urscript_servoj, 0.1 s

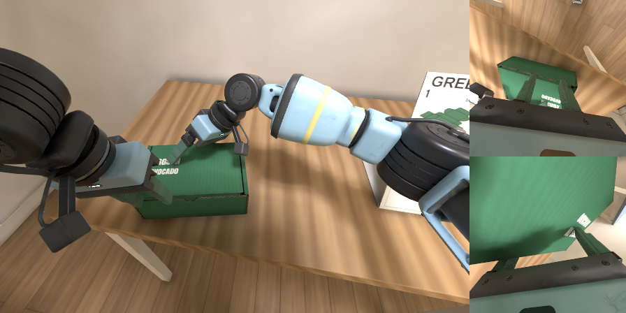R joints 108 10 -81 75 104 -61 7, 538 117 936, -9 65 -75, -75 45 48, 103. L joints 121 51 -76 138 -86 86 -92, 371 142 1005, 18 -23 -96, 2 97 -23, 45. Torso joints 395. Base. Head 1 47. Camera 197 1 1298, 68 1 -74, 1 -100 0
servoj([1.8873, 0.1753, -1.4175, 1.3072, 1.8184, -1.0621, 0.1247]) # right
rq_move(16) # right
servoj([2.1097, 0.8826, -1.3244, 2.4079, -1.5018, 1.5004, -1.5975]) # left
rq_move(151) # left
set_torso([0.395])
set_base([0.000, 0.000, 0.0000])
set_head([0.0099, 0.8283])

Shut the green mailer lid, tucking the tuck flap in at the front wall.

servoj([1.8746, 0.1781, -1.4252, 1.3121, 1.8044, -1.0460, 0.1187]) # right
servoj([2.1271, 0.9408, -1.3129, 2.3564, -1.3901, 1.5179, -1.6990]) # left
set_base([0.000, 0.000, -0.0001])
set_head([0.0122, 0.8293])
